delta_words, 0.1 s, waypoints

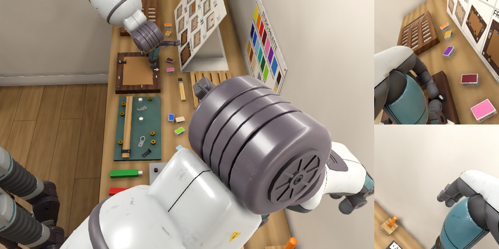R 164 448 233, 0 100 0, 94 0 34, 119, tips 21 -14 152, 30 130 154, 6 130 155. L -102 969 1135, 0 100 5, 18 5 -98, 0, tips 24 -42 133, 28 -70 135, 9 -56 81. Base. Camera 988, 3 76 64, 100 -4 0

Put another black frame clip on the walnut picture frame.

R right 0 tipaway 0 L right 0 open 6t500505500i500496500m500500500 B500500500
